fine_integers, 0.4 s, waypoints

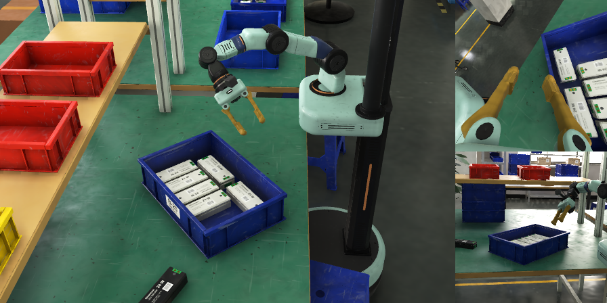R 284 306 188, -57 54 -62, 82 32 -48, 45. Camera 190 1581 1038, 10 -80 -59, -99 -10 -3
28428,30594,18757,-14447,-17085,-531,4482

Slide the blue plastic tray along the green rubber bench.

28870,33994,16025,-12002,-21427,-2698,4482
